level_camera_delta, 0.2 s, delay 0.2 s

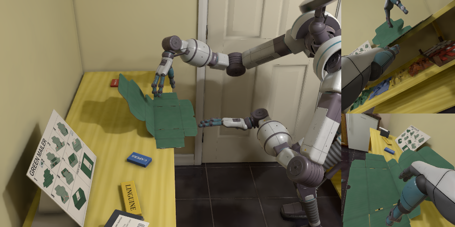R -37 990 1854, 6 99 -15, -55 -9 -83, 119, tips 21 -14 152, 29 129 154, 6 130 154. L 242 1215 1726, -53 85 -2, 85 53 2, 36, tips 73 -128 92, 37 -177 119, 6 -190 126. Base. Camera 1902, -1 52 85, 100 1 0

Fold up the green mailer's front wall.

R489541454513472514500t500500500i500500500m500500500 L500500500500500500499t500500500i501500500m500501500 B500500500
